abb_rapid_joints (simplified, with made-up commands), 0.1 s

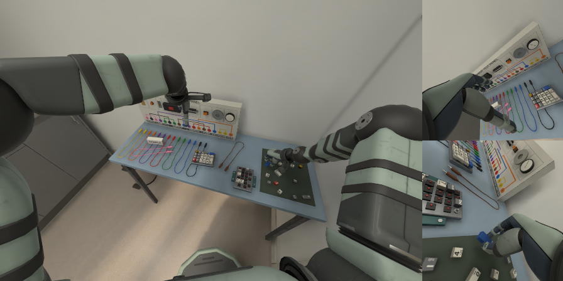R joints 125 32 -16 100 -26 3 -53, 506 -363 66, 1 0 -100, 94 35 1, 5, tips 12 26 105, 13 51 106, 6 37 56, -9 34 50. L joints 147 -1 43 85 44 -24 -3, 571 26 361, 0 0 -100, -100 0 0, 81, tips 13 10 103, 18 -89 104, 3 -89 105, -11 -90 102. Torso joints 771. Base. Camera 134 -12 684, 67 -9 -73, -13 -99 0
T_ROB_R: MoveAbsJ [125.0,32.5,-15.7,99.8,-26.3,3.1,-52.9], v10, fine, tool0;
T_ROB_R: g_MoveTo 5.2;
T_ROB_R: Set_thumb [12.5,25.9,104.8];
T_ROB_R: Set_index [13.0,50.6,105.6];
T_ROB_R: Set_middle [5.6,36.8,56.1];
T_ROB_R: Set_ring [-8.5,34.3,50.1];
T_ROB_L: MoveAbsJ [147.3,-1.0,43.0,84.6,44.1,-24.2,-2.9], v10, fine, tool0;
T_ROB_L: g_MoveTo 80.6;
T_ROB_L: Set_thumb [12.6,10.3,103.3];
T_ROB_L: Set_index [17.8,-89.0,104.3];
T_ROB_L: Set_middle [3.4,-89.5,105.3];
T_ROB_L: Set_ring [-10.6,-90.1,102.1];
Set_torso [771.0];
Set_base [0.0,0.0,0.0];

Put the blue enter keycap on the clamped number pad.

T_ROB_R: MoveAbsJ [125.3,30.0,-17.5,105.6,-33.8,-1.3,-67.9], v400, fine, tool0;
T_ROB_R: g_MoveTo 0.0;
T_ROB_R: Set_thumb [12.7,33.3,102.5];
T_ROB_R: Set_index [14.0,43.7,103.7];
T_ROB_R: Set_middle [5.6,36.8,55.9];
T_ROB_R: Set_ring [-8.5,34.7,49.7];
T_ROB_L: MoveAbsJ [147.2,-1.1,42.9,84.5,44.1,-24.2,-3.0], v10, fine, tool0;
